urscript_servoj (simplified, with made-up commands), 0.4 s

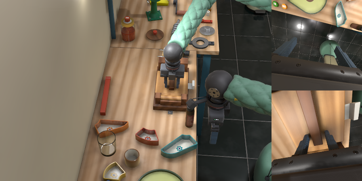R joints 101 22 -104 92 -81 80 -21, 805 33 72, 0 -1 -100, -100 1 0, 45. L joints -13 123 22 105 122 -87 25, 650 511 356, 0 0 -100, 0 -100 0, 110. Torso joints 535. Base. Camera 780 1381 1420, 10 -69 -72, -99 -11 -4
right: servoj([1.7544, 0.3847, -1.8145, 1.6098, -1.4185, 1.3929, -0.3728])
right: rq_move(151)
left: servoj([-0.2272, 2.1437, 0.3859, 1.8412, 2.1327, -1.5197, 0.4346])
left: rq_move(0)
set_torso([0.535])
set_base([0.000, 0.000, 0.0000])

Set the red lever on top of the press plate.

right: servoj([1.7740, 0.3807, -1.8214, 1.6072, -1.3993, 1.3971, -0.3759])
set_base([0.000, 0.000, -0.0003])
